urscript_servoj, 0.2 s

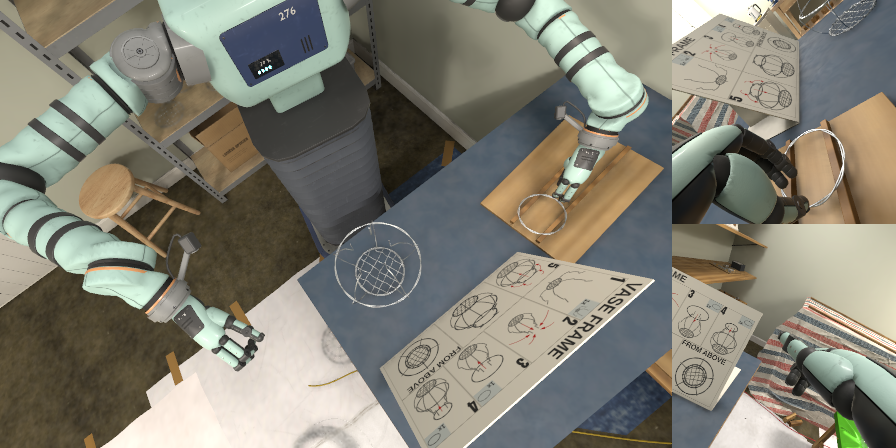R joints 68 82 -61 107 92 -48 61, 530 -246 1132, 9 36 -93, 99 9 13, 0, tips 54 80 67, 19 68 88, 4 70 93. L joints 28 60 -25 67 119 -67 -43, 498 433 890, 5 -5 -100, -68 73 -7, 18, tips 13 -24 104, 18 -55 105, 4 -55 106. Torso joints 324. Base. Camera 663 -32 1652, -40 -3 -92, 40 89 -20
servoj([1.1818, 1.4356, -1.0575, 1.8743, 1.6120, -0.8433, 1.0706]) # right
rq_move(255) # right
set_thumb([0.054, 0.080, 0.067]) # right
set_index([0.019, 0.068, 0.088]) # right
set_middle([0.004, 0.070, 0.093]) # right
servoj([0.4844, 1.0552, -0.4412, 1.1669, 2.0849, -1.1622, -0.7502]) # left
rq_move(198) # left
set_thumb([0.013, -0.024, 0.104]) # left
set_index([0.018, -0.055, 0.105]) # left
set_middle([0.004, -0.055, 0.106]) # left
set_torso([0.324])
set_base([0.000, 0.000, 0.0000])

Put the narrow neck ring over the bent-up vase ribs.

set_middle([0.004, 0.071, 0.093]) # right
servoj([0.4773, 1.0066, -0.4393, 1.1082, 2.0681, -1.1447, -0.8119]) # left
rq_move(197) # left
set_base([0.000, 0.000, -0.0002])
